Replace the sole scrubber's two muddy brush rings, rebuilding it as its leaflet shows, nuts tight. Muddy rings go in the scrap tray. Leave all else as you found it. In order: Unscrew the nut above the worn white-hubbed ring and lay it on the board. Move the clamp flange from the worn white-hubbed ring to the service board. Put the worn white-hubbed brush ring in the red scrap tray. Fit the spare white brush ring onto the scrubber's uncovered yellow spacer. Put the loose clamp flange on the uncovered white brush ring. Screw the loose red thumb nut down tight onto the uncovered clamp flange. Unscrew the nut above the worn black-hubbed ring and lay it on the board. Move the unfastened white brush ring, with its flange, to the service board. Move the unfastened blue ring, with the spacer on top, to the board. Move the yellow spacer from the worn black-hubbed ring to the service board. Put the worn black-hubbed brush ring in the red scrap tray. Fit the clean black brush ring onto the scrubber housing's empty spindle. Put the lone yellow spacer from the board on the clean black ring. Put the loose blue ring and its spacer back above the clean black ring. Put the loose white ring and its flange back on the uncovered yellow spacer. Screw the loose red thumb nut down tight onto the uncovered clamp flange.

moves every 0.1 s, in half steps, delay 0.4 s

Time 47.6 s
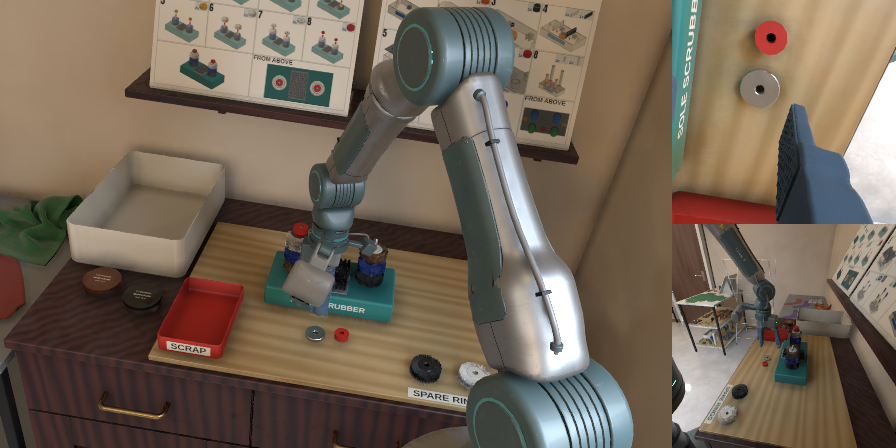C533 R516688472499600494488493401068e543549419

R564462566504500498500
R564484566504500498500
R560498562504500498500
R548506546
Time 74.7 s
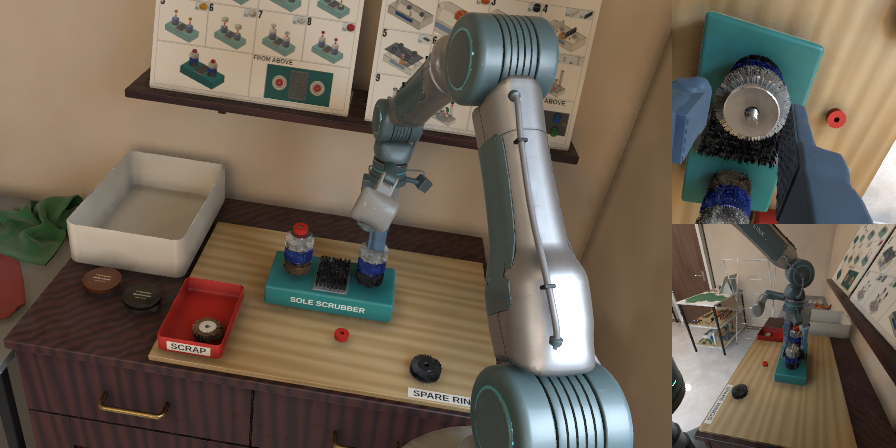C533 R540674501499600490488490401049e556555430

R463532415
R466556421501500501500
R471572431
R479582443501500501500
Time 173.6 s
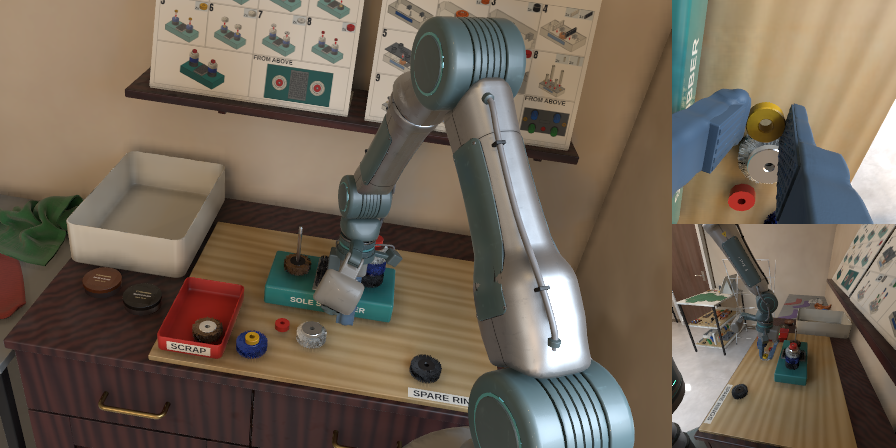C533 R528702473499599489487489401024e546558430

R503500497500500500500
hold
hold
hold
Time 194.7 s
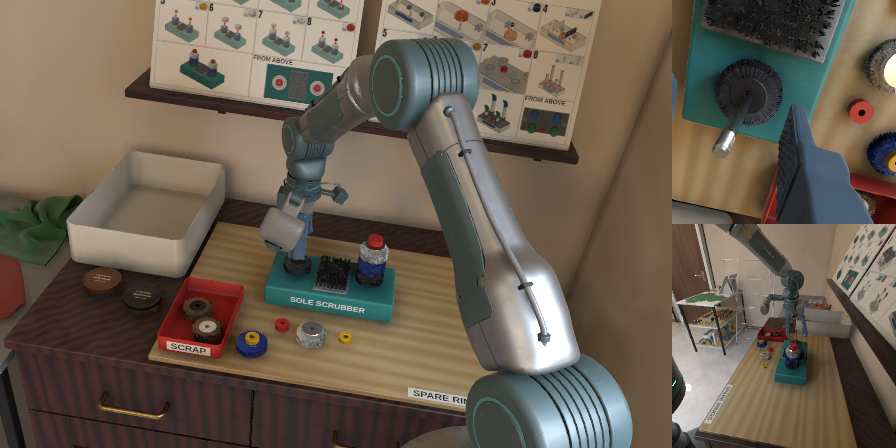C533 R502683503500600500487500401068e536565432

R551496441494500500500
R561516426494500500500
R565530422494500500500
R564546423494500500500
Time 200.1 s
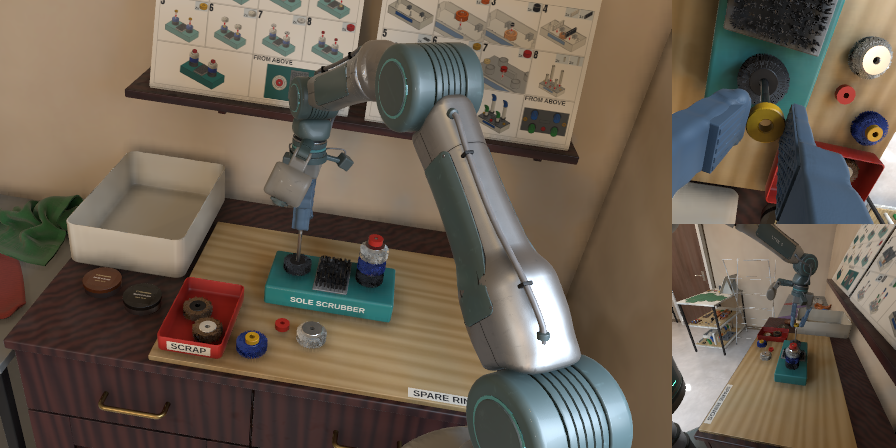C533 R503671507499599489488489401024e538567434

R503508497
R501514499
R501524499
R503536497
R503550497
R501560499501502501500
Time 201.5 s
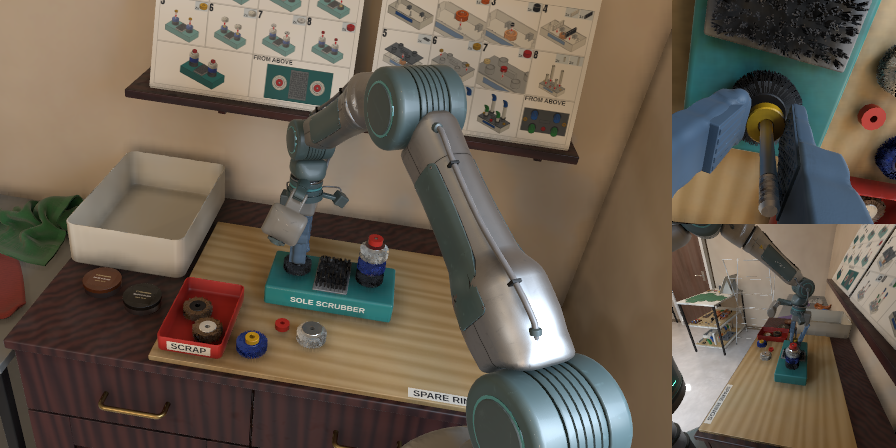C533 R503692507498599490487489401024e536576440

hold
R501498496
R501492496
R501478493
R501456496
R503428497
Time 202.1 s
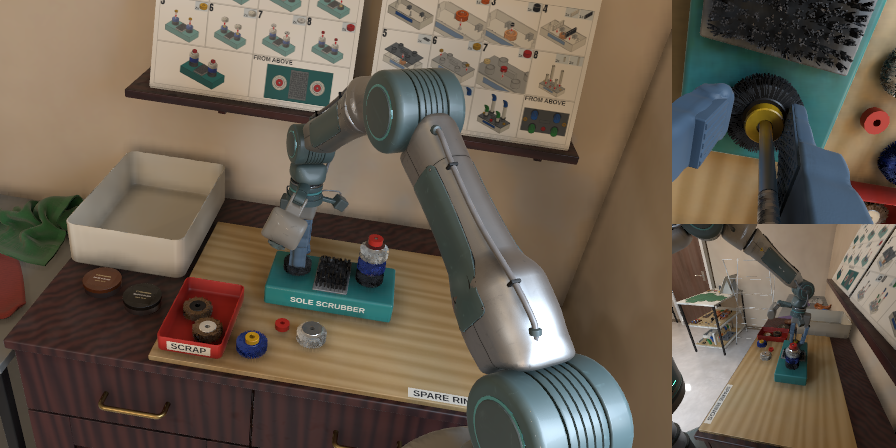C533 R503694507499599489487489401035e536577440

R503406497
R503398497
R501404493500500500533
R496428478
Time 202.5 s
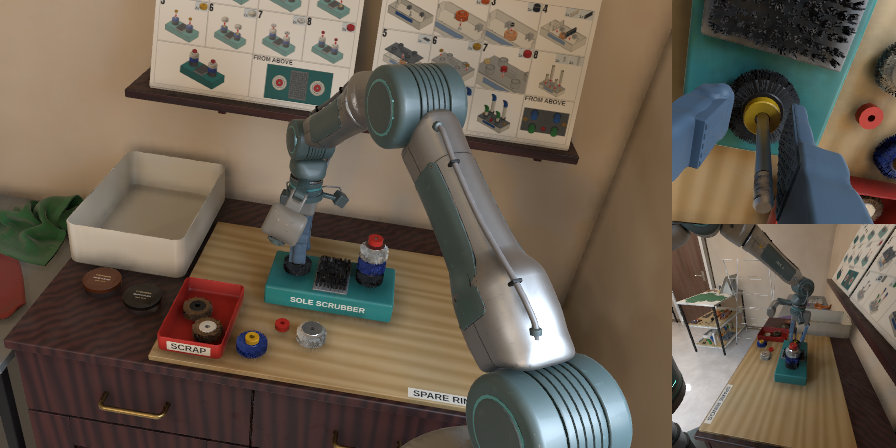C533 R503688507499599490487489401035e536573438

R488456457503500500500
R477490430
R470516411504498498500
R468538404504498498500
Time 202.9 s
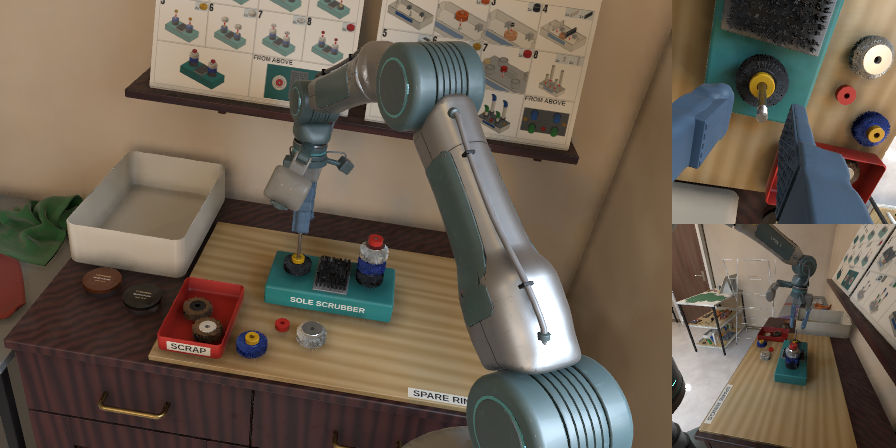C533 R503670506498599490487490401035e538566433

R470548405506500500500
R471556409
R471560412504500501500
R472566415504500501500
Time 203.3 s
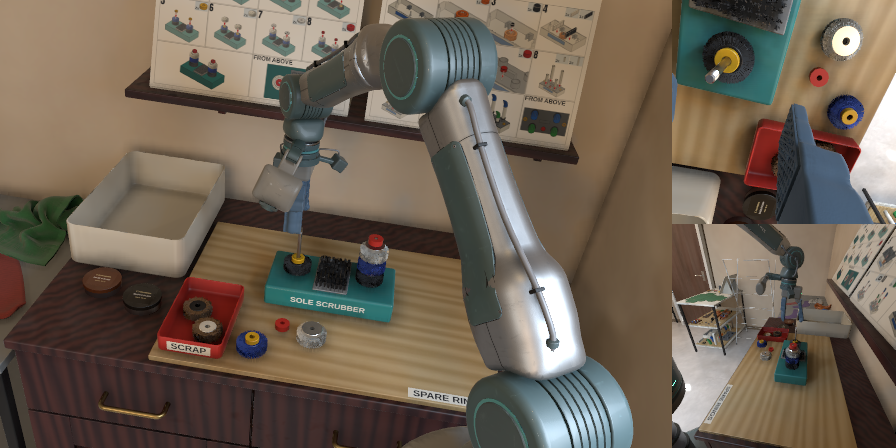C533 R498667494499600492487492401068e537556424

R472568418504500501500
R475572426503500500500
R481574437503500500500
R488562457503500500500
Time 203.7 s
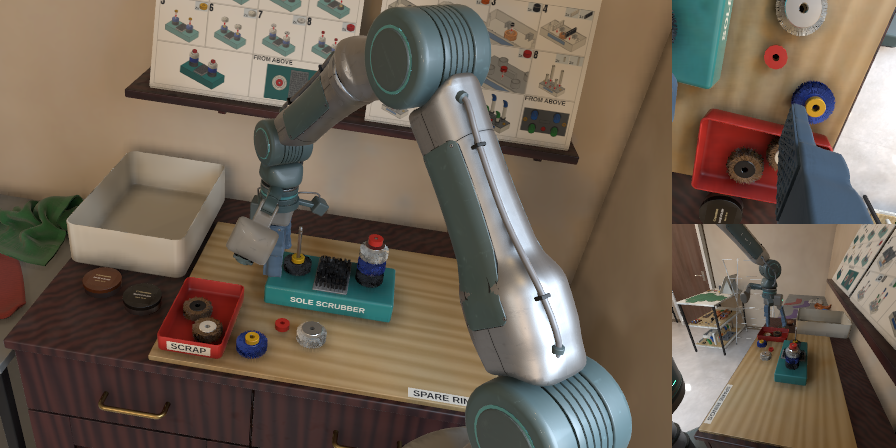C533 R491679475500600496487496401068e532552416

R496542475
R499520489
hold
hold
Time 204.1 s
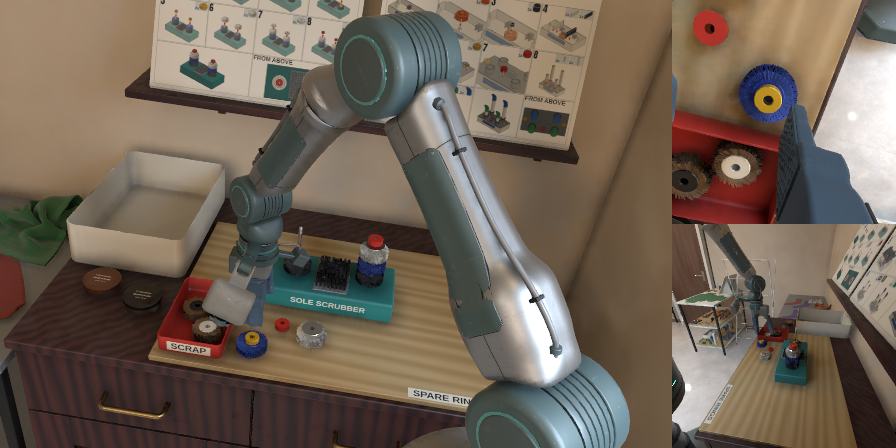C533 R486695459500600499487499401068e524555414

hold
R501516499
R501536499
R501548499
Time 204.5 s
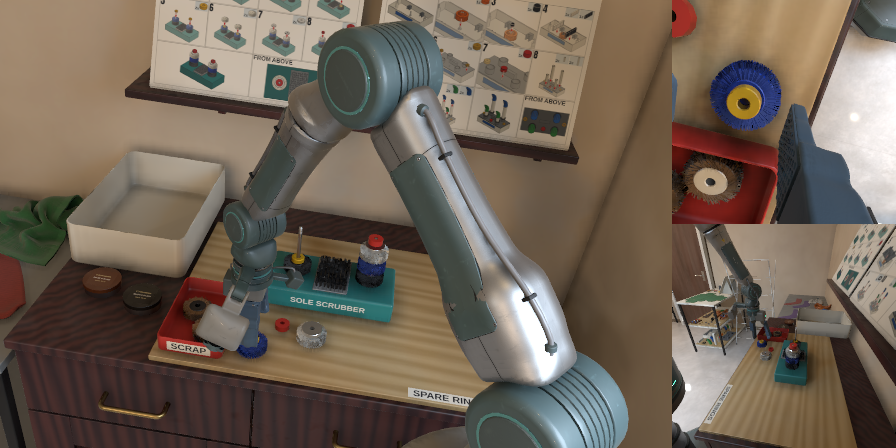C533 R485701456500600500487500401068e521558415

R501544499501500501500
R501526501
R503510503
R503500503
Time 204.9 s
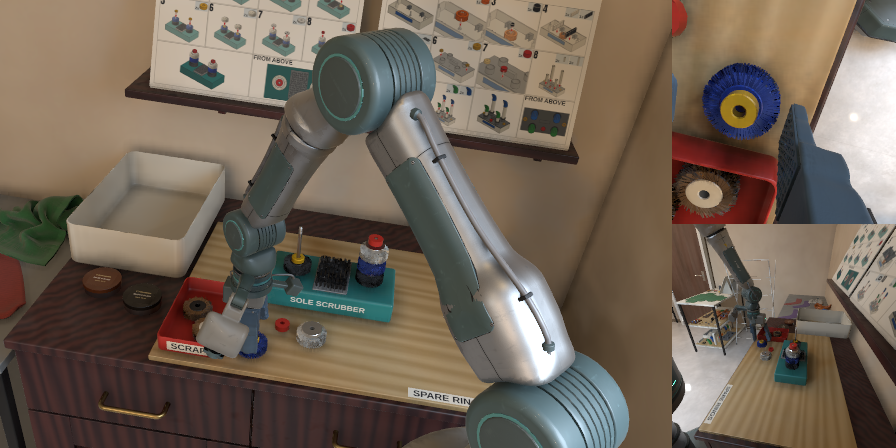C533 R485708456500600500487500401068e518562418

hold
hold
R501498499500500500460
R501498499500500500460
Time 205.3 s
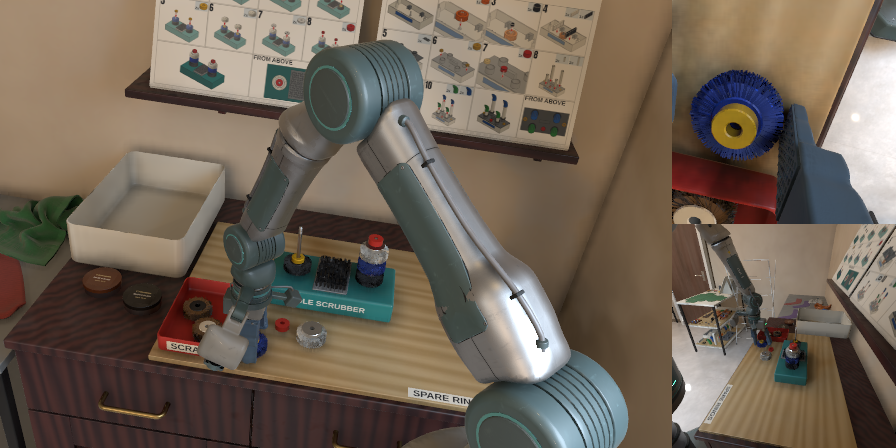C533 R485712457500600500487500401068e517565420

R501496499500500500460
hold
R503496497500500500460
R503498497500500500490
R501498499500500500490
R501498499500500500490
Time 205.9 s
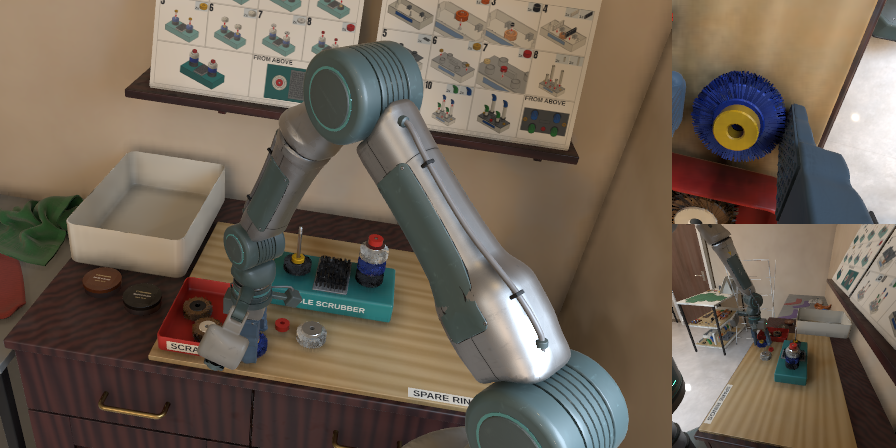C533 R485712457500600500487500401057e517565420

hold
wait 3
R503482497
R504466498
R506444505
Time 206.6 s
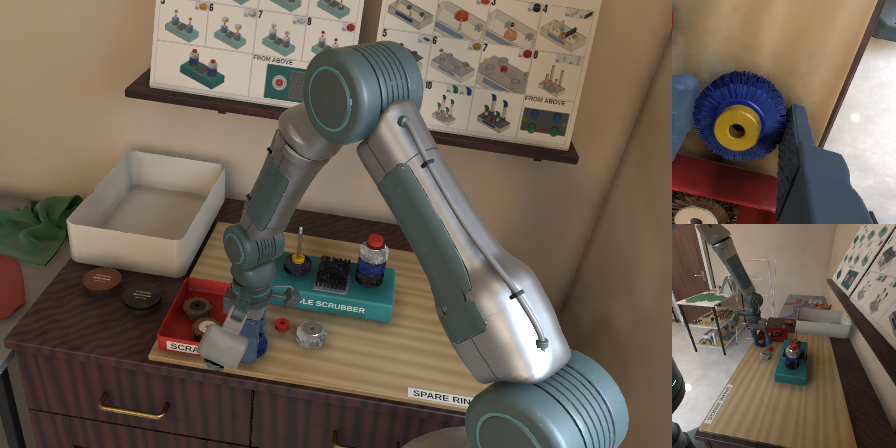C533 R485712457500600500487500401056e517565420

R508428515
R513418530
R518418543
R521424551
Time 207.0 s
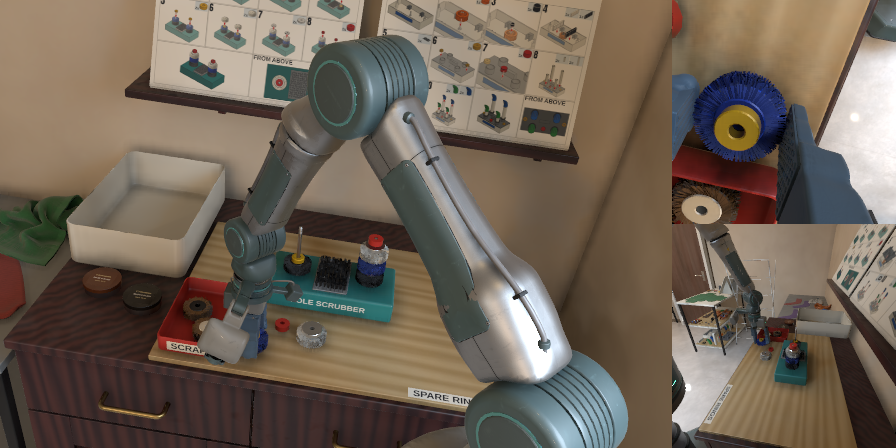C533 R485708457500600500487500401056e518563419

R523428555
R526432558
R527434562
R527438565
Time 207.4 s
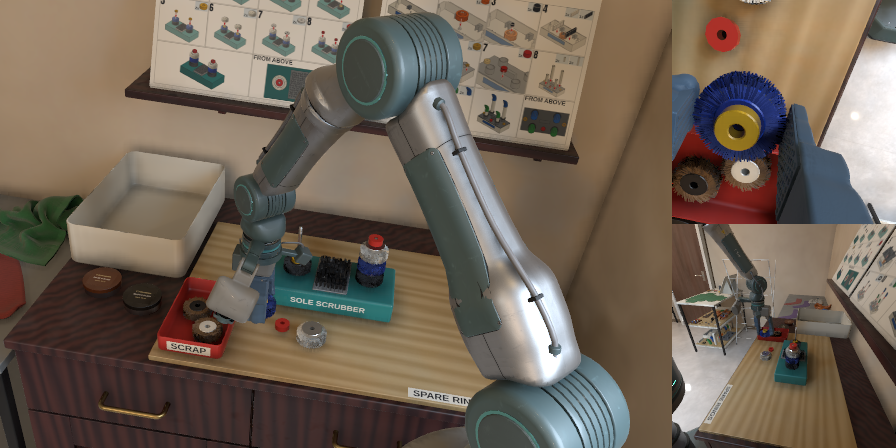C533 R488692465500600500487500401056e525555415

R529442569
R530446571
R529452572
R528462571
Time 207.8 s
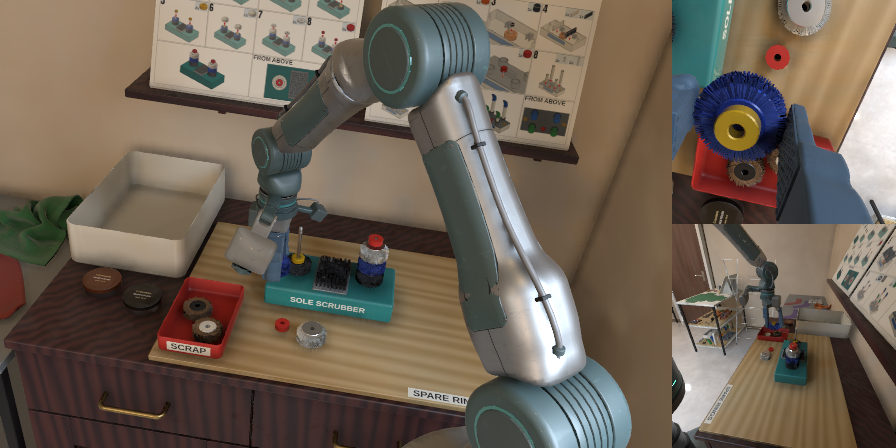C533 R493678478500600500487500401056e532552416

R527474565
R522494550503500500500
R516512533
R508524515
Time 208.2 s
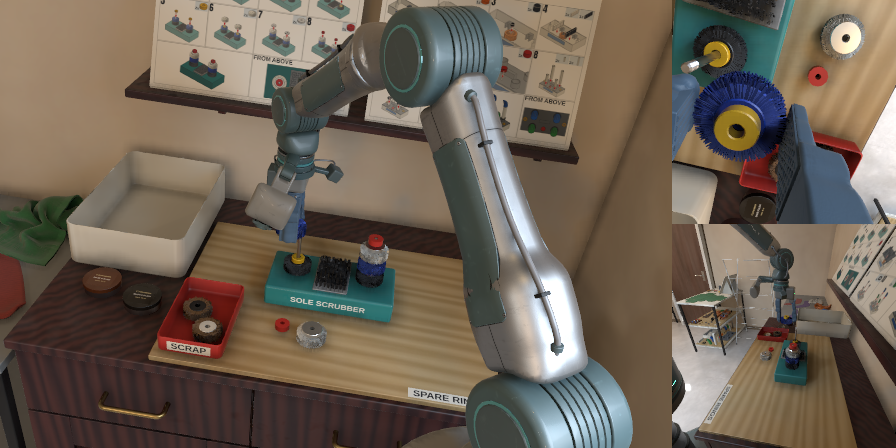C533 R498667493500600499487499401056e537553420

R504526504
R503516497
R503504497
hold
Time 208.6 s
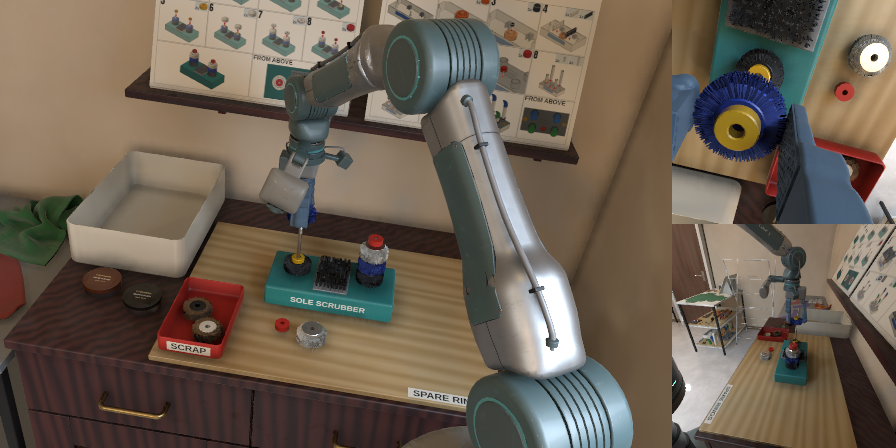C533 R502668503500600500487500401056e538558426

hold
R503500497
R501502496
R501508496
R501514499
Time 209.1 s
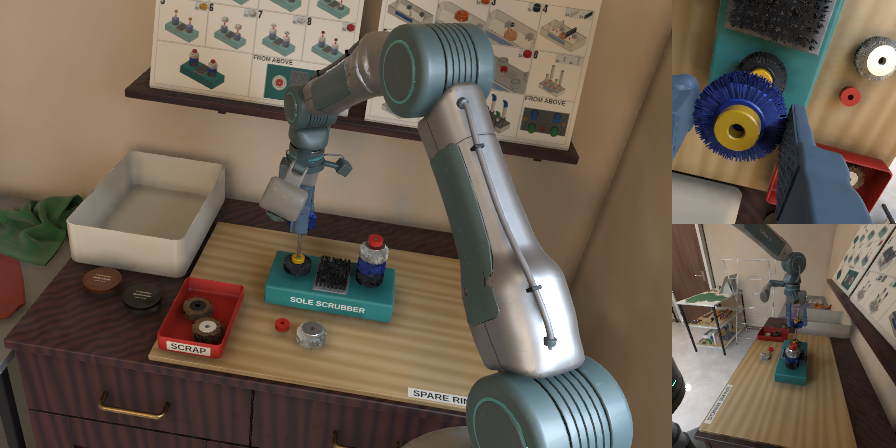C533 R502671504500600501487500401056e538559428

R501524499
R503530497
R503534497
R501538499
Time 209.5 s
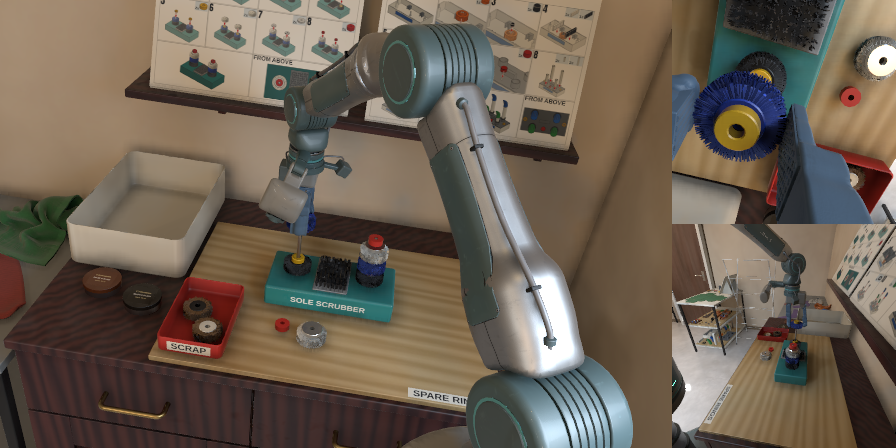C533 R502673504500600501487501401056e538560428

R501548499
R501552499
R501544499
R501526499500500500512
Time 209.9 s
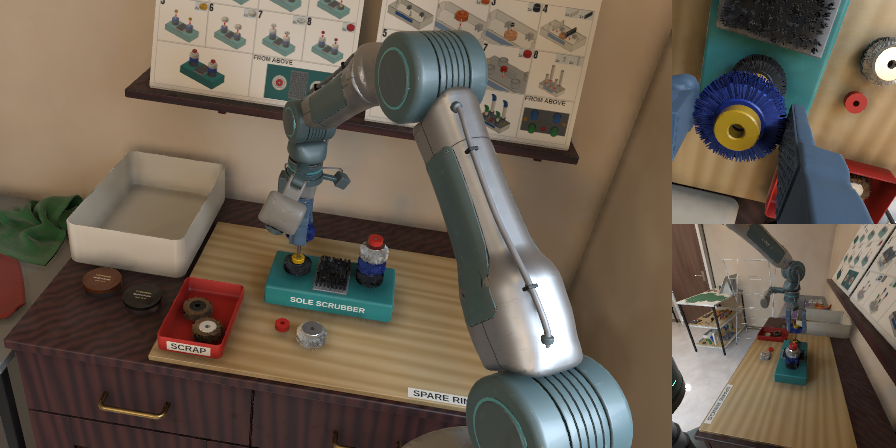C533 R502679504500600500487500401056e537563430

R501510499
hold
hold
hold
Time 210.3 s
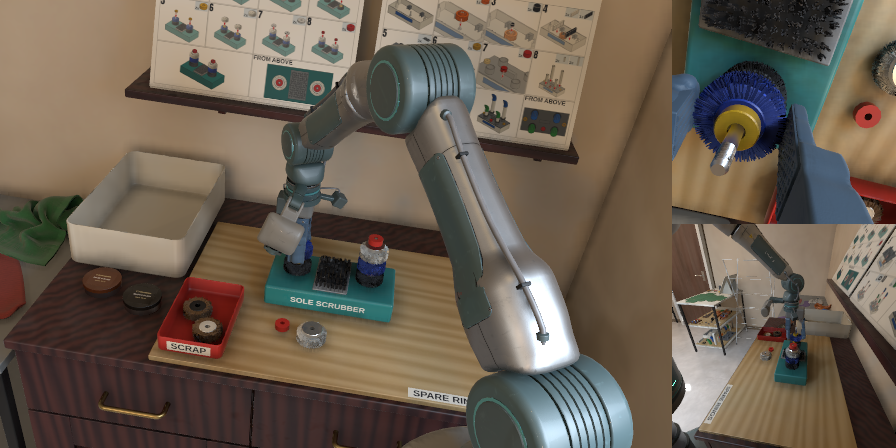C533 R502690504500600500487500401056e535569434

hold
R503496497
R503490494
R503476494
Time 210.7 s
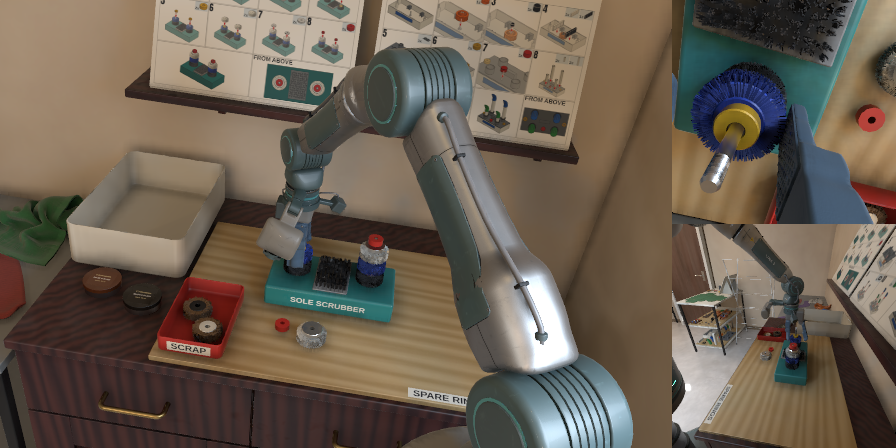C533 R502691503500600500487500401068e535569434

R503458494
R501432496
R501412496
R503414497
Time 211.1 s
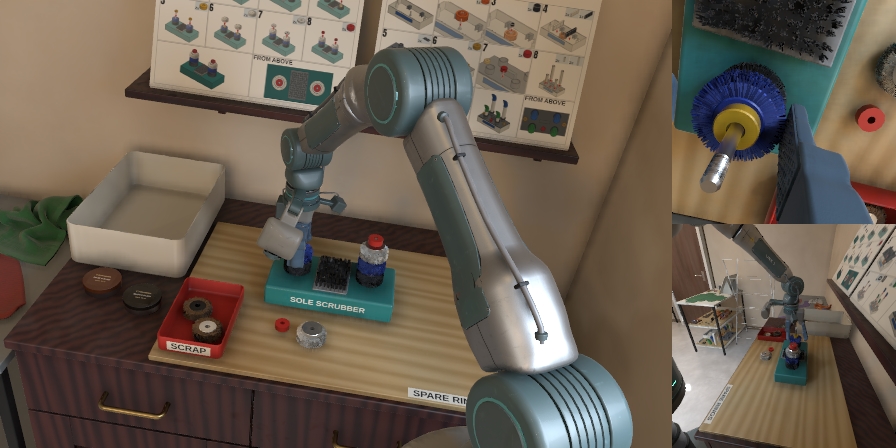C533 R502691503500600500487500401068e535568434

R504430493
R512454465
R521474432
R526496405
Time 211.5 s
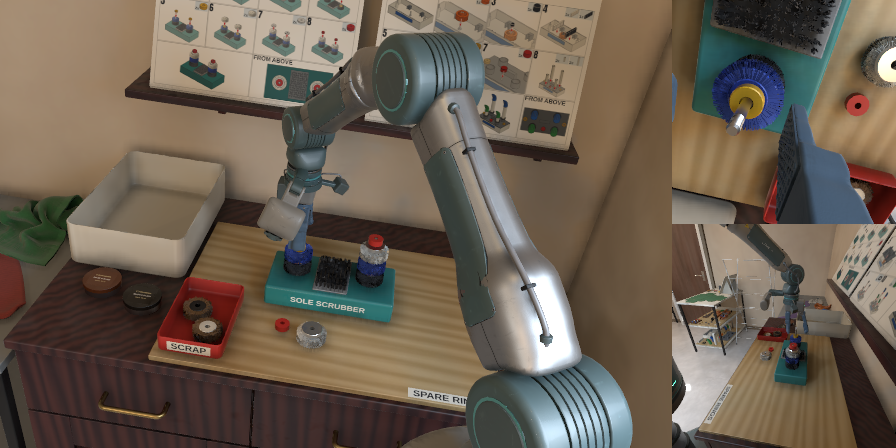C533 R502678503500600500487500401068e537562429

R529514397
R528538401
R525556410
R522574425
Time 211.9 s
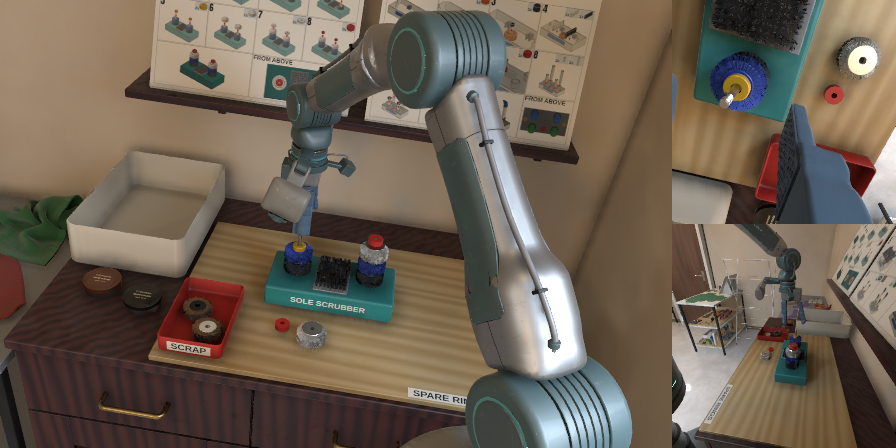C533 R504668496500600500487500401068e540553422

R518586441
R513594458
R509592473
R505572486
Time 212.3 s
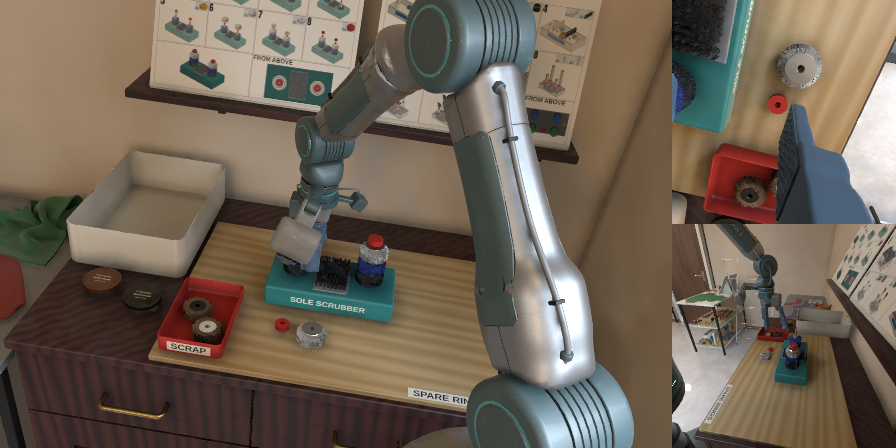C533 R509675476500600501487501401068e542546413

R504548490
R503522494
hold
hold
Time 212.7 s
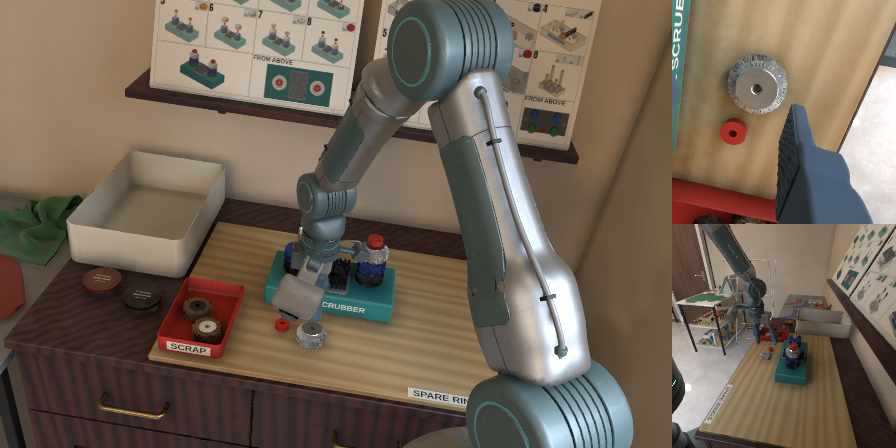C533 R512695467500600500487500401068e538551419

hold
R503516500
R503536500
R501546499
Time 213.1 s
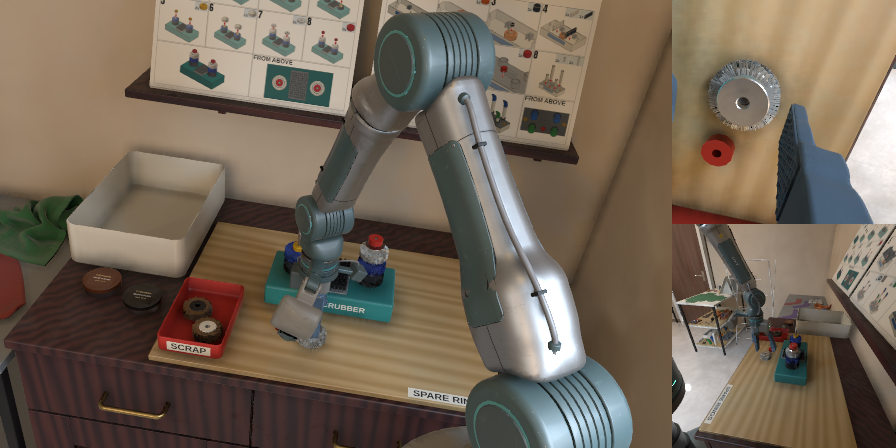C533 R512702466500600500487500401068e536555422

R501540499
R503526500
R503510503
R503500503
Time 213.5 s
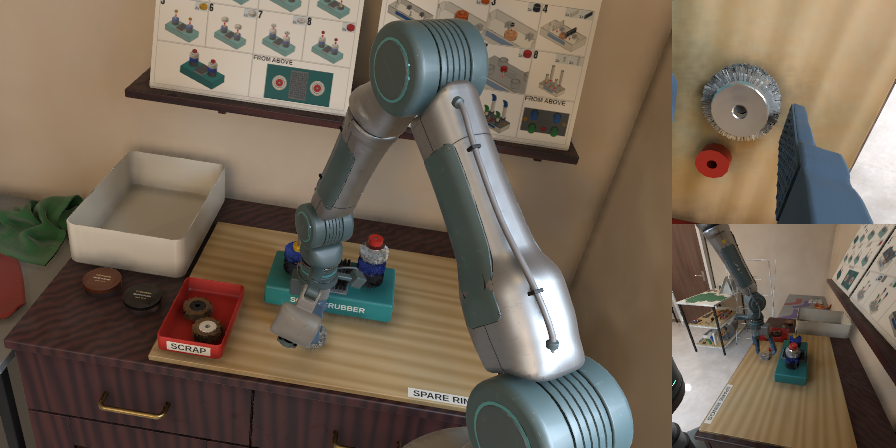C533 R512707466500600500487500401068e535558424

hold
R501498499
R501498499500498500460
R501498499500498500460
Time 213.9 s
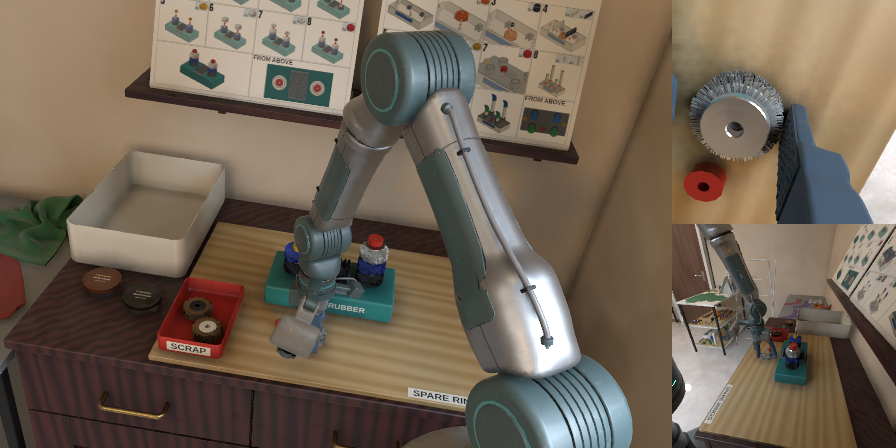C533 R512712467500600500487500401068e533562428

R501496499500500500460
R501496499500500500460
R501496499501500501490
R503498497501500501490
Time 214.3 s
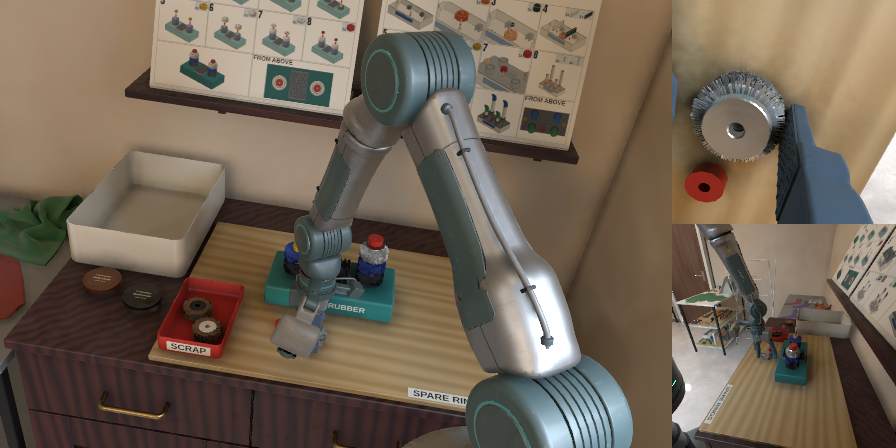C533 R512712467500600500488500401064e533562428

R503498497500500500490
hold
hold
hold
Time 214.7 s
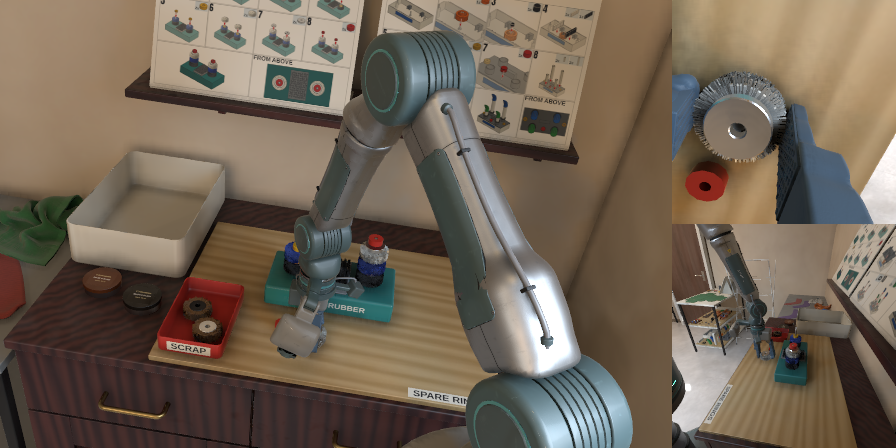C533 R512712467500600500488500401056e533562428

hold
R501484499
R501468499
R501448499
R501432501
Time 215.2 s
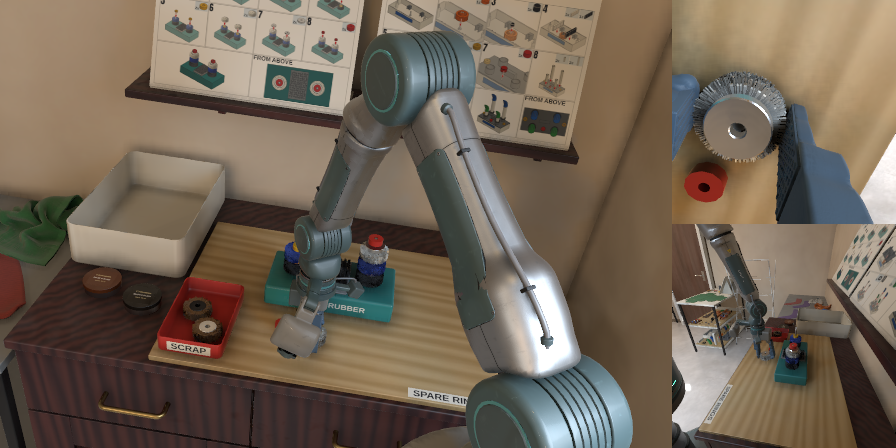C533 R512712467500600500488500401056e533563428

R500420506
R499416513
R495414520
R493416529
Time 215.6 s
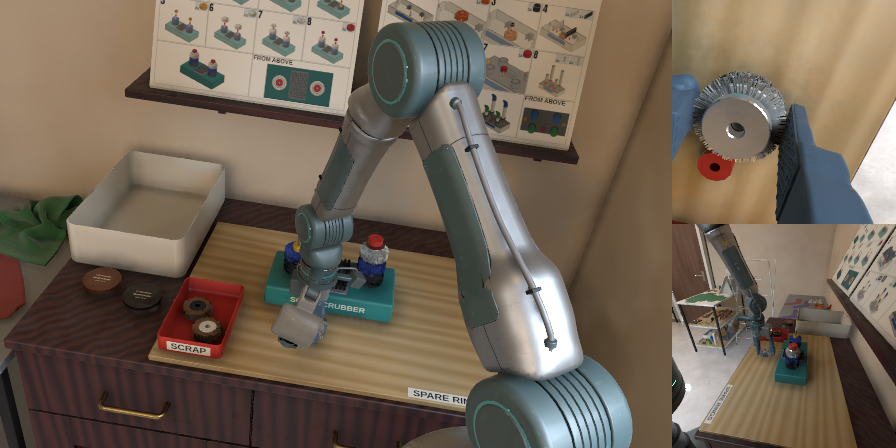C533 R512703467500600500488500401056e536556423

R491422537
R490428544
R489434554
R486440560
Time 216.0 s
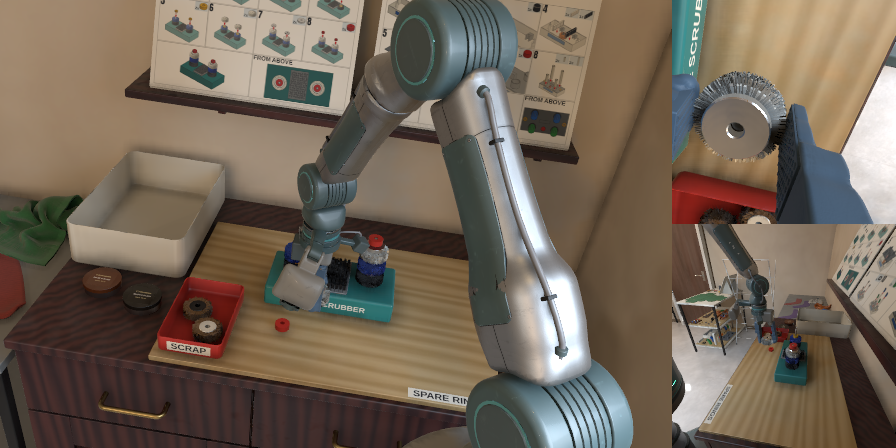C533 R511687471500600500488500401056e539550417

R485452567
R482460573
R482474573
R482486567
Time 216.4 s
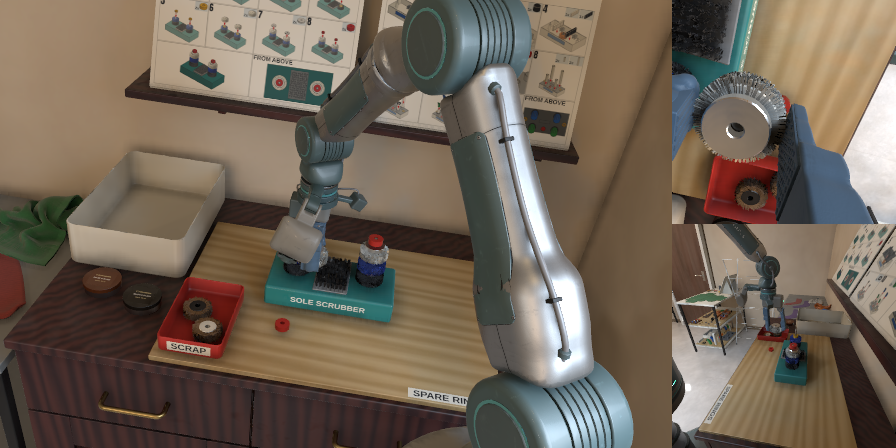C533 R508673481500600500488500401056e542547415

R487500553
R491510537
R497520519
R502524504
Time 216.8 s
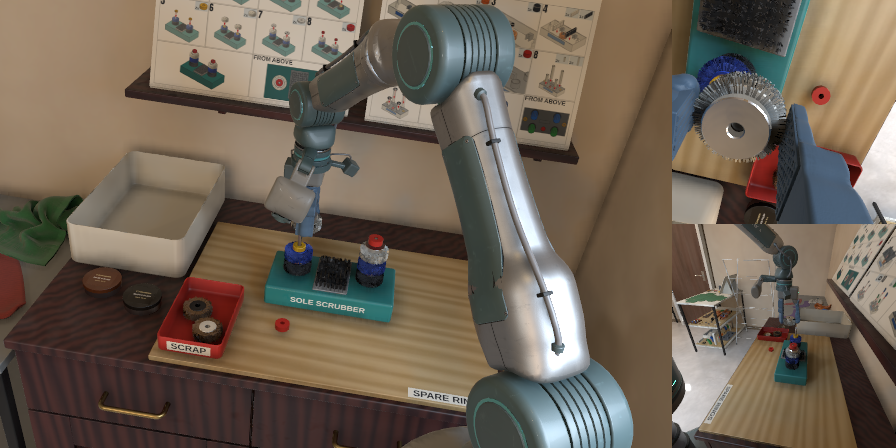C533 R504666497500600499488499401056e540552421

R503514497
hold
hold
hold
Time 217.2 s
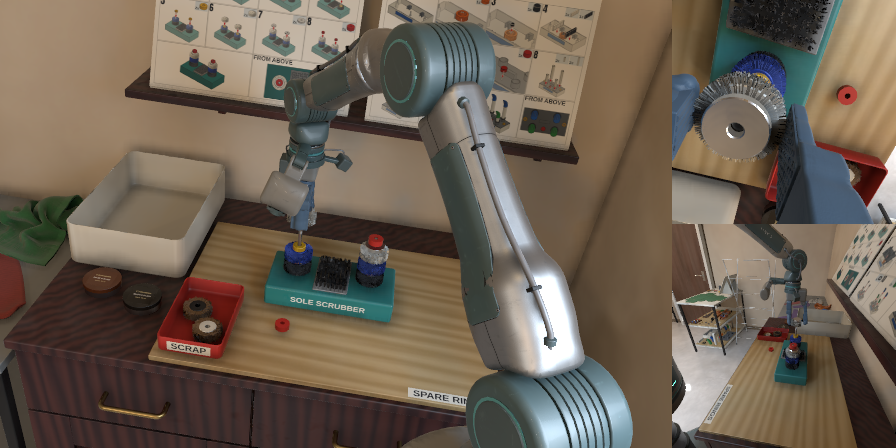C533 R502670504500600500488500401056e538559427

R503500497
R503504497
R503508497
R503514497
R503522497
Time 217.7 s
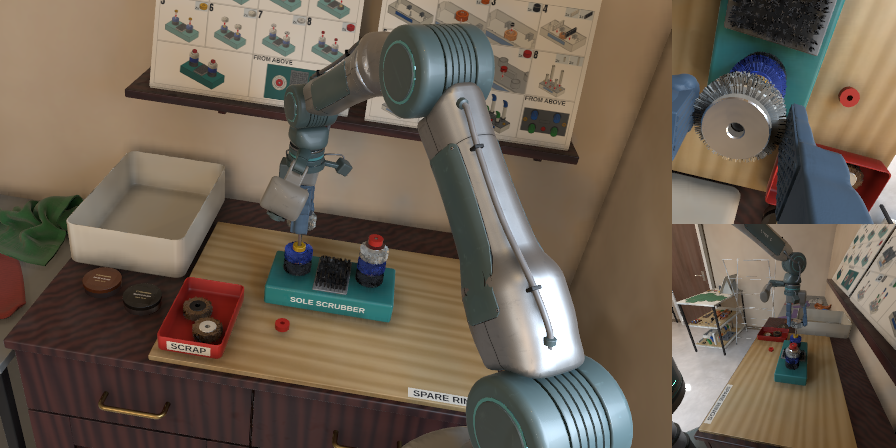C533 R502671504500600500488500401056e538560428

R503528497
R503532497
R501532499501502501500
R503528497
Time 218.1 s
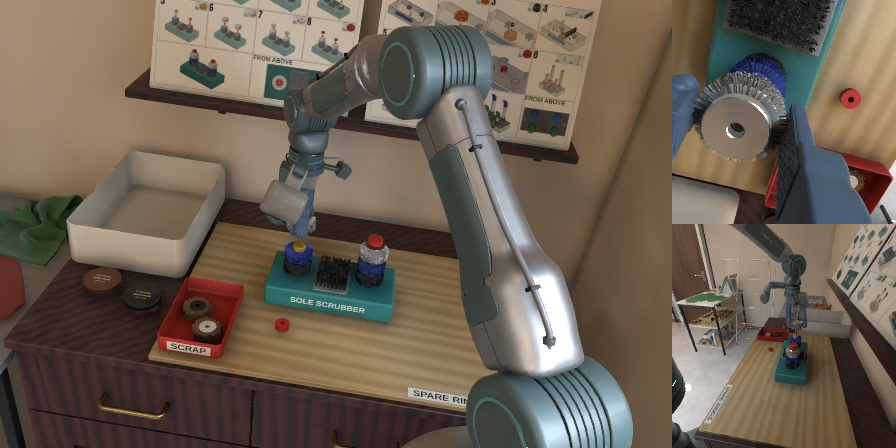C533 R502674504500600500488500401056e537561429

R501520499500500500512
R503510497
hold
hold
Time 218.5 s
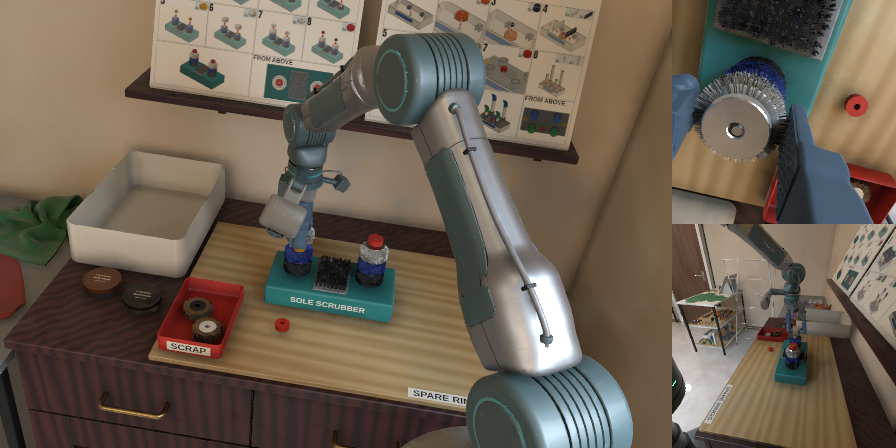C533 R502681504500600500488500401056e537564431

hold
R501496499
hold
hold
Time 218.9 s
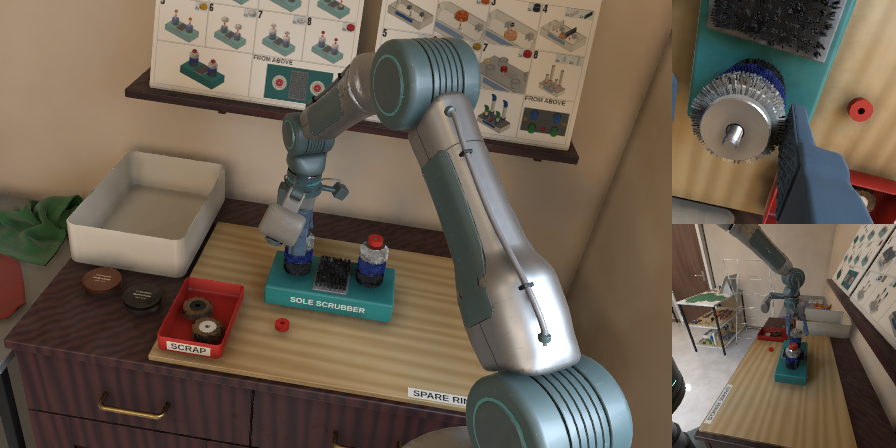C533 R502684503500600500488500401068e536565432

hold
R501494496
R503490494
R503476494
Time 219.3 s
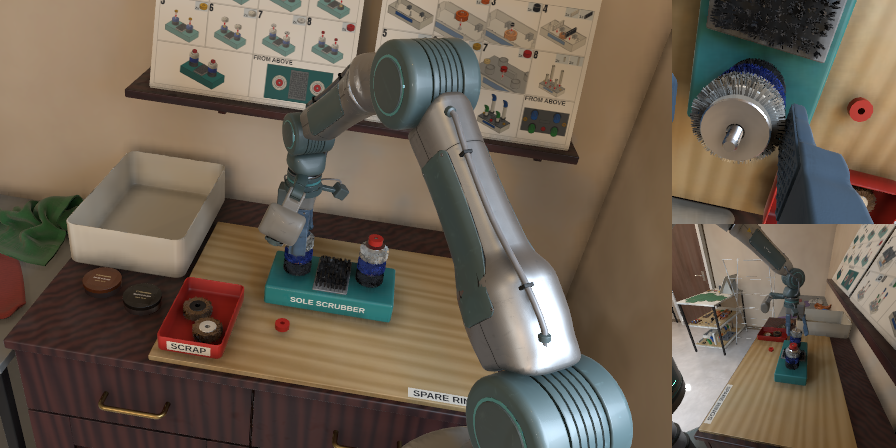C533 R502684503500600500488500401068e536565432

R503460494
R503438497
R503428494500500500469
R499438477
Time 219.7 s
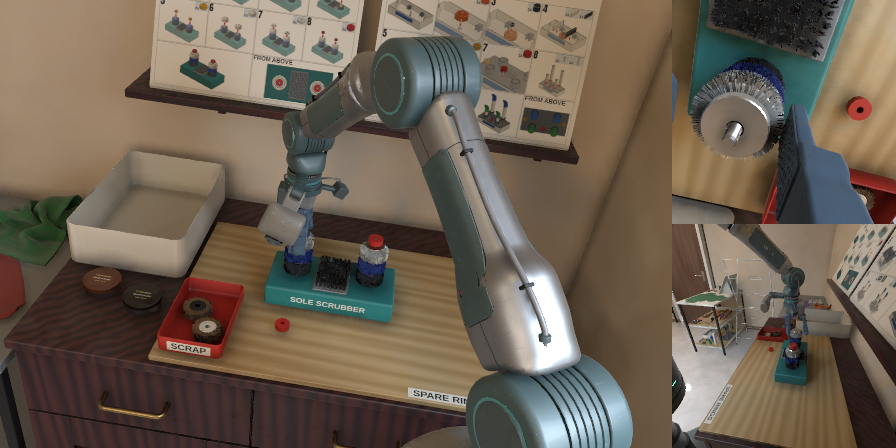C533 R502683503500600500488500401068e536565431

R495460455
R491486427499500501500
R488508406497500500500
R488538406497500500500
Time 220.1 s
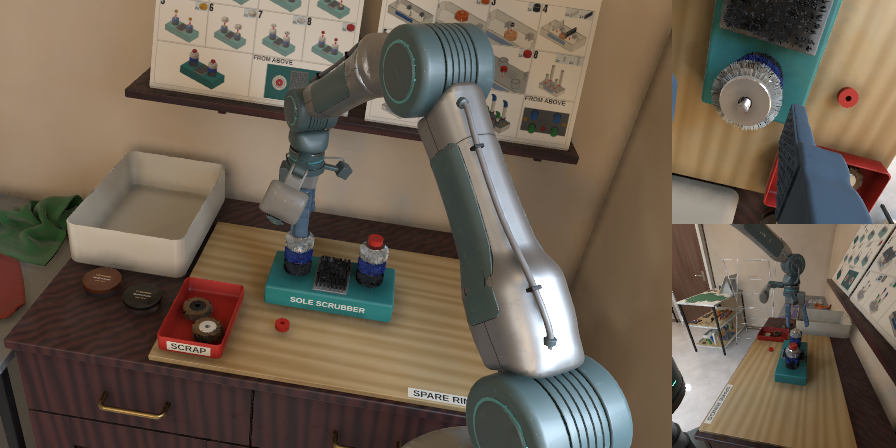C533 R502671502500600500488500401068e538559428

R490564421496500502500
R494588444
R497600462494500500500
R500604476
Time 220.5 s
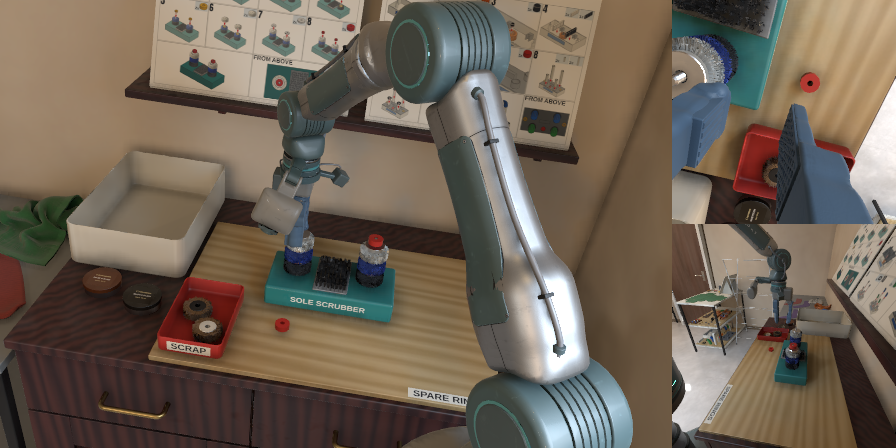C533 R500670487500600499488499401037e538551419

R502596486
R502574491499500501500
R501548496
R501522499
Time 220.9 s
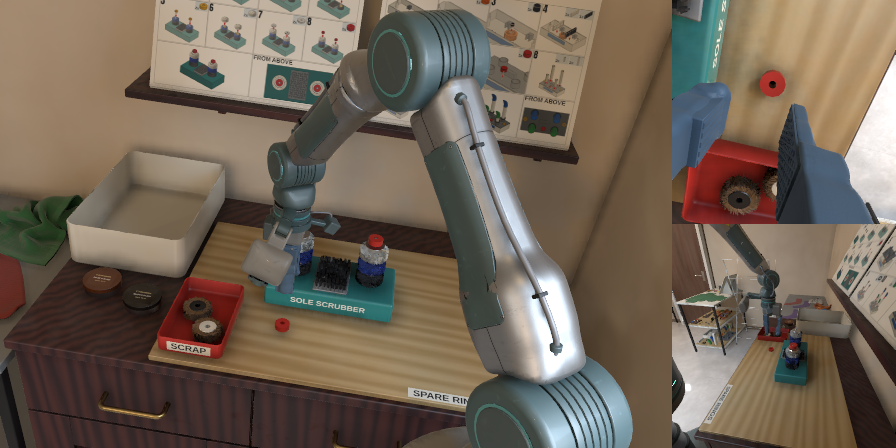C533 R498689476500600496487496401037e534554420

hold
R503496497
hold
R501500499
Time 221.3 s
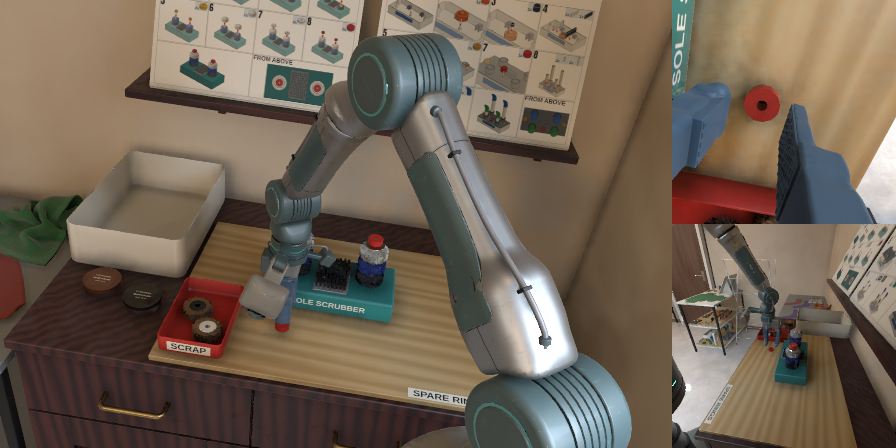C533 R498704475500600495487495401037e529563427

R501512499499502501500
R500524497499504501500
R503530497
R501530499
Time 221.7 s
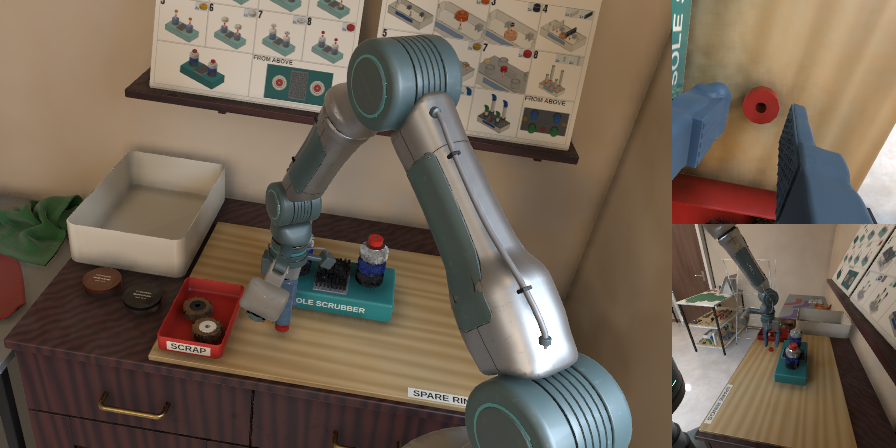C533 R498704475499600496487495401037e529564427

R501520501
R503508503
R503500503
R503498500
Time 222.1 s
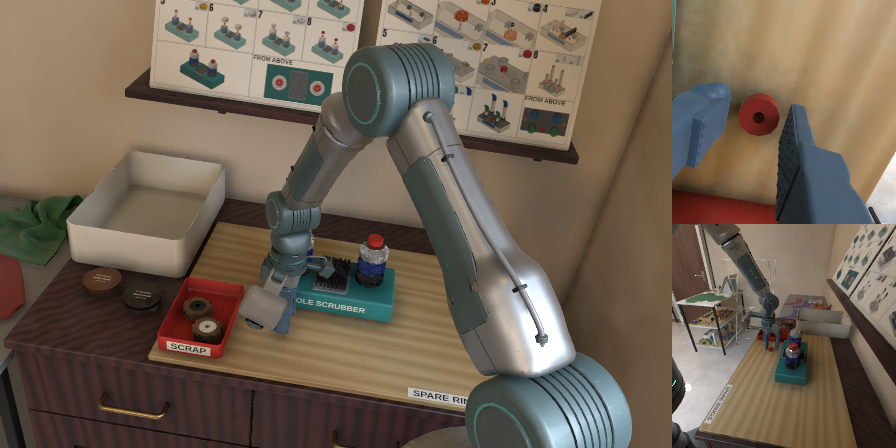C533 R498710475499600495486495401037e528568430

hold
R501496499500500500463
hold
hold
